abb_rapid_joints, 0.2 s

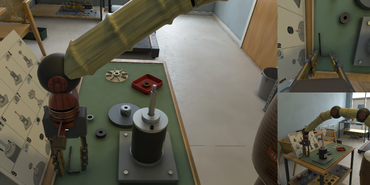R joints 7 56 18 52 0 54 92, 806 -94 38, 1 0 -100, -99 16 -1, 44. Torso joints 248. Base. Camera 790 340 568, -27 -77 -57, -95 29 6
MoveAbsJ [7.1,56.1,17.6,51.8,0.2,53.7,91.9], vmax, fine, tool0;
g_MoveTo 44.0;
Set_torso [248.1];
Set_base [0.0,0.0,0.0];

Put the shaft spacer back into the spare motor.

MoveAbsJ [7.2,56.3,17.5,51.6,0.3,53.7,91.8], vmax, fine, tool0;
Set_base [-0.2,0.0,0.0];
